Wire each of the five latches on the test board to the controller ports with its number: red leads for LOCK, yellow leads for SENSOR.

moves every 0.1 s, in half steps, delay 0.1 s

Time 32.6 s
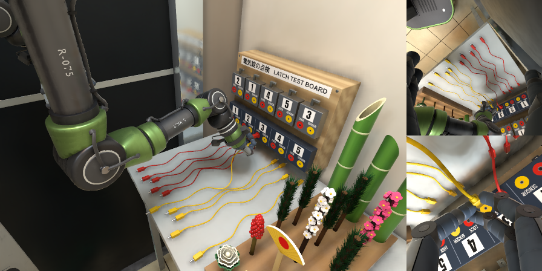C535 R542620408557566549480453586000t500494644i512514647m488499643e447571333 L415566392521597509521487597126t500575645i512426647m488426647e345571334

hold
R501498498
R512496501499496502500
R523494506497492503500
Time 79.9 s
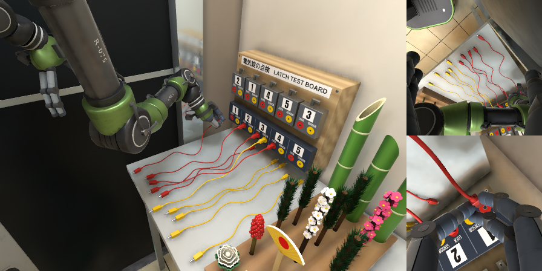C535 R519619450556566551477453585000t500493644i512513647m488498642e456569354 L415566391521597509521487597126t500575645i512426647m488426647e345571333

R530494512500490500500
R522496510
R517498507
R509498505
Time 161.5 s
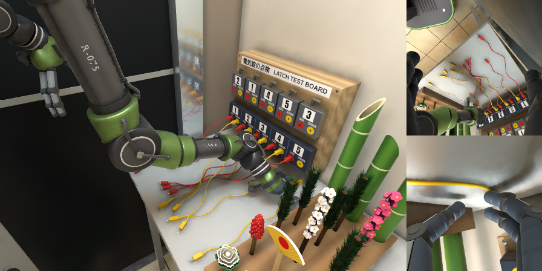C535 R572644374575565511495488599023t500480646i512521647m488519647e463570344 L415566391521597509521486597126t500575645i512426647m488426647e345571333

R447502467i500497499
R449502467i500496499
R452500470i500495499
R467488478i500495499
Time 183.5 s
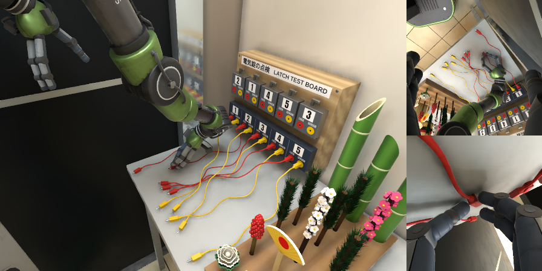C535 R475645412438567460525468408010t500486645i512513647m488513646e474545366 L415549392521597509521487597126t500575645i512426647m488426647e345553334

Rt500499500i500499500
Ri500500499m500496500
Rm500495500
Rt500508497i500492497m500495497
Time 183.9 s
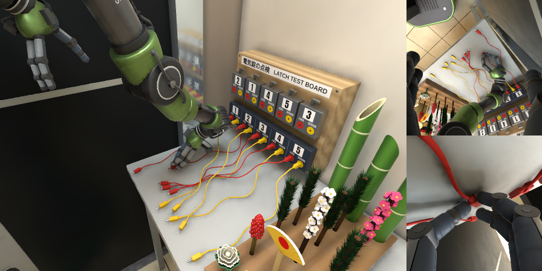C535 R475645412438567460525468408006t500487645i512512647m488508646e474545367 L415549391521597509521486597126t500575645i512426647m488426647e345553334

Rt500521489i500481492m500485492
Rt500532480i500472486m500478486
Rt500530480i500469483m500480488
Rt500527483i500467482m500484490
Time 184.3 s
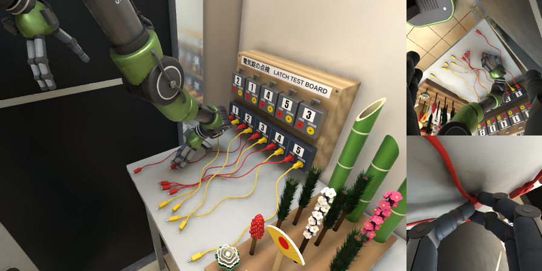C535 R475645412438567460525468408000t500493642i512512647m488498642e474545367 L415549391521597509521486597126t500575645i512426647m488426647e345554334

Rt500525484i500467481
hold
hold
R499482498502500499500
R501464498505496495500
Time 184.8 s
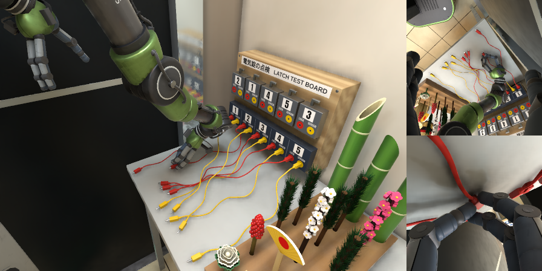C535 R475645412438567460525468408000t500494642i512513647m488497641e474545367 L415549391521597509521486597126t500575645i512426647m488426647e345554334

R505448497517484482500t500523486i500468482m500487492
R511440497529468469500t500518490i500472485m500491495
R519432497540450451500t500516492i500474486m500493496
R527422501548434438500t500519489i500471484m500490494
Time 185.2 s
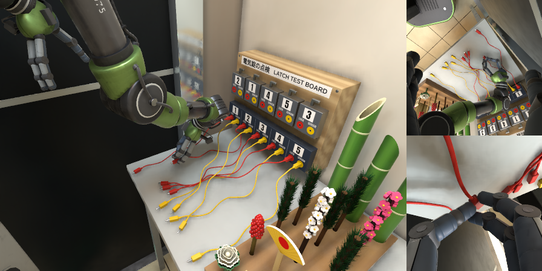C535 R477636412452579462532476409000t500493642i512513647m488497642e465550356 L415549391521597509521487597126t500575645i512426647m488426647e345554334

R535408508550422431500t500523487i500469482m500487492
R538394514547414428500t500526484i500466480m500485490
R539380525540410428500
R537370533535408427500
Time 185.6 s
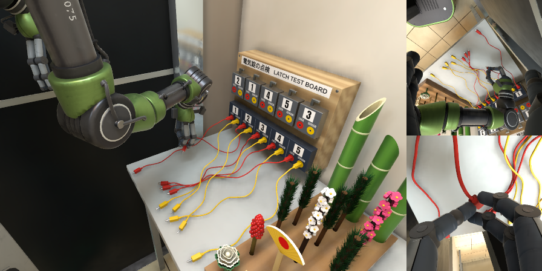C535 R485618415511598482568480429000t500494642i512512647m488497641e451554337 L415549391521597509521487597126t500575645i512426647m488426647e345553334

R532362542526406426500
R526360549521406425500
R518360555512404425500
R513362559506404425500
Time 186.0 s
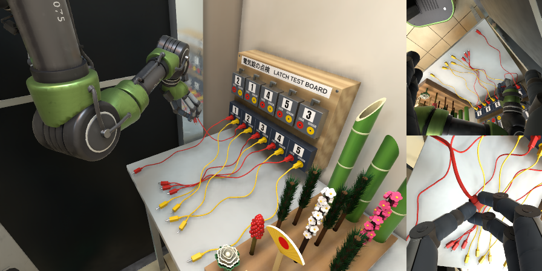C535 R492594424554583516582452470000t500494642i512512647m488497641e448553330 L415549391521597509521487597126t500575645i512426647m488426647e345553334

R508372562497404427500t500525485i500465479
R504386561487406426500t500524486i500466480m500486492
R504410555474408427500t500519490i500470483m500490494
R503434549462412427500t500513494i500474486m500495497
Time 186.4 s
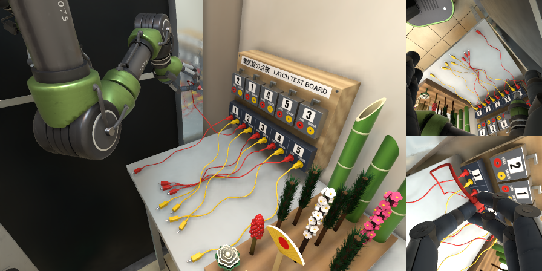C535 R493572436567556549557419516000t500493642i512512647m488497641e449554331 L415549391521597509521486597126t500575645i512426647m488426647e345553334

R511468536446418433500t500508497i500478489m500499499
R518498526432424438500m500498499
R532530511421432449500t500513494i500475487m500494497
R544554500414440458500t500518491i500473486m500491495
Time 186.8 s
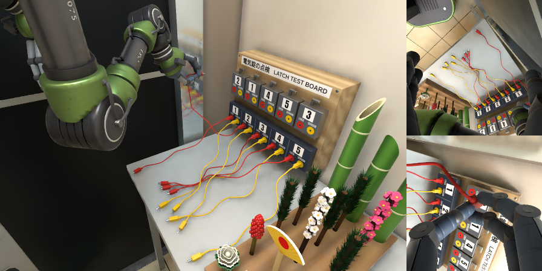C535 R496569442561551560511419557000t500492643i512512647m488498642e450554336 L415549391521597509521486597126t500575645i512426647m488426647e345554334

R555562496425456471500t500521488i500471483m500489493
R557560503443472480500t500524486i500468481m500487492
R558550514467488491500t500526483i500466479m500485490
R558542524t500526484m500486491
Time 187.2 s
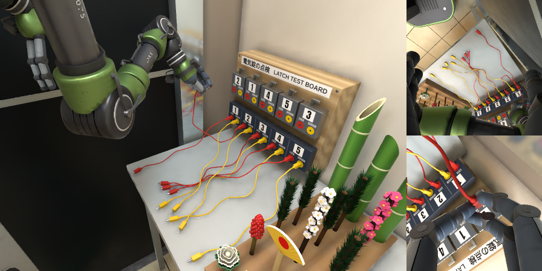C535 R506581442557565550480452585000t500493643i512512647m488496641e453553347 L415549391521597509521486597126t500575645i512426647m488426647e345554334

R556536530
R554532531i500465478
R539522523
hold
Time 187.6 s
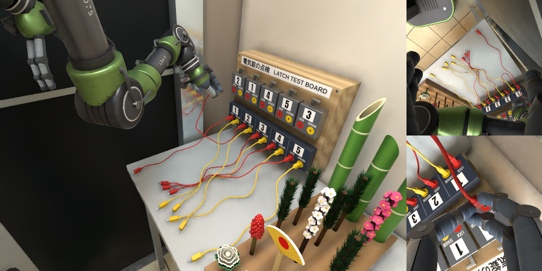C535 R515587448557566549480454586000t500493643i512512647m488495641e455552352 L415549391521597509521486597126t500575645i512426647m488426647e345554334

Rt500524486i500466479
R499498498t500519490i500469482m500491494
Rt500514494i500473485m500496497
Rt500508498i500478489m500499500
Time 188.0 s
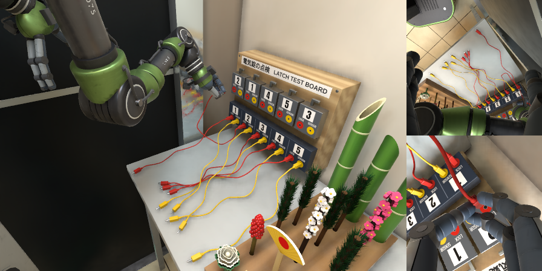C535 R517588449557566549480453586000t500493643i512512647m488495641e456552354 L415549391521597509521486597126t500575645i512426647m488426647e345554334

Rt500508497m500500501
R509498505500496500500i500479490m500499500
R522498510499492502500
R531496515499490502500
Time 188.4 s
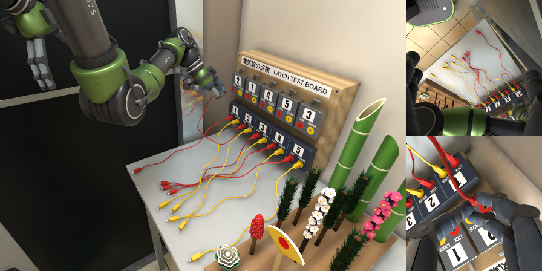C535 R518588449557566549479454586000t500491644i512511646m488497642e456552354 L415549391521597509521486597126t500575645i512426647m488426647e345554334

R533496515
R526498511500496500500
R518498509
R511496505
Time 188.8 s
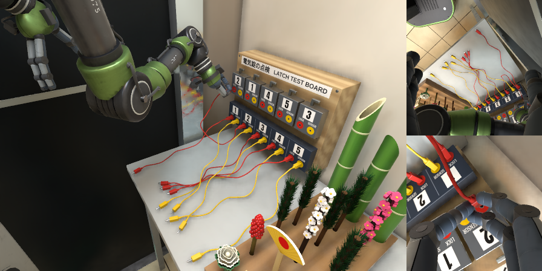C535 R523588452554567551476454585000t500491644i512511646m488497642e458551357 L415549391521597509521486597126t500575645i512426647m488426647e345554334

R507498504
R506498502
R505498504
R511498505
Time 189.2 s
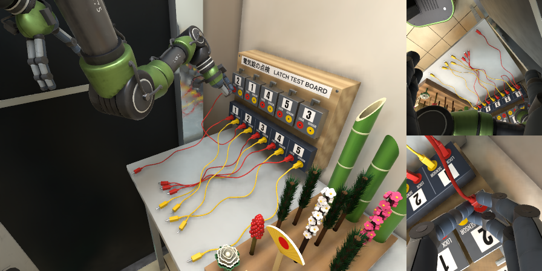C535 R525588453554567552476454585000t500491644i512511646m488497642e459550359 L415549391521597509521486597126t500575645i512426647m488426647e345554334

R516498509
R523498515t500514493i500478488m500496497
R528500518t500518491i500476487m500493496
R527502516t500522488i500474486m500491494
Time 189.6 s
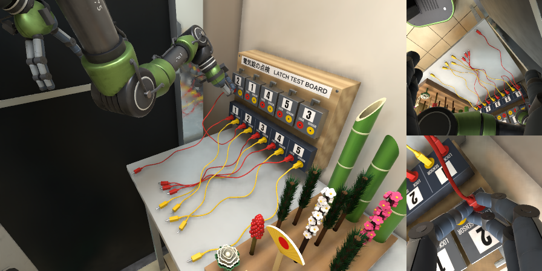C535 R527588454554567552476454585000t500490644i512509645m488496641e460550361 L414548391521597509521486597126t500575645i512426647m488426647e345553334

Rt500525486i500472484m500490493
Rt500531479i500473486m500489492
Rt500532478i500472485m500488492
Rt500530479i500471484
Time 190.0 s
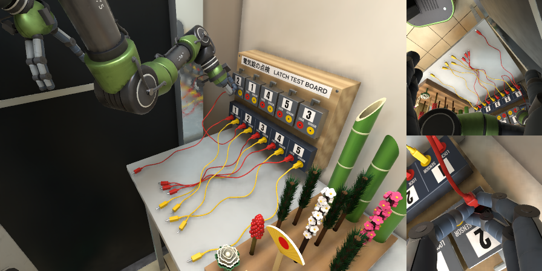C535 R529588456554567551476454585000t500492643i512511646m488494640e461549363 L414548391521597509521486597126t500575645i512426647m488426647e345554334

Rt500527482i500468481
L502500499
hold
R508498502
R504496501t500526484i500469482m500489493
R502496501t500513493i500484493m500495497
R500496500t500499500i500499500m500499500
